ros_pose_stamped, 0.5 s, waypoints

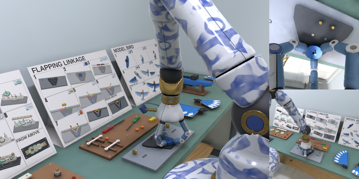R 414 -122 21, -1 0 -100, 14 -99 0, 33, tips 0 -26 132, 21 12 131, -21 12 131. Base. Camera -156 478 485, 74 -59 -32, -62 -79 1
pose: {position: {x: 0.4139, y: -0.1221, z: 0.0209}, orientation: {x: 0.998, y: 0.069, z: -0.003, w: 0.000}}
gripper: {position: 0.0332}
thumb: {thumb_x: 0.0000, thumb_y: -0.0255, thumb_z: 0.1315}
index: {index_x: 0.0209, index_y: 0.0117, index_z: 0.1315}
middle: {middle_x: -0.0211, middle_y: 0.0119, middle_z: 0.1315}
base: {forward: 0.0000, left: 0.0000, turn_left: 0.000}

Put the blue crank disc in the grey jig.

pose: {position: {x: 0.4139, y: -0.1219, z: 0.0157}, orientation: {x: 0.998, y: 0.069, z: -0.002, w: 0.001}}
gripper: {position: 0.0182}
thumb: {thumb_x: 0.0000, thumb_y: -0.0220, thumb_z: 0.1298}
index: {index_x: 0.0148, index_y: 0.0085, index_z: 0.1287}
middle: {middle_x: -0.0148, middle_y: 0.0087, middle_z: 0.1287}
base: {forward: 0.0001, left: 0.0000, turn_left: 0.000}
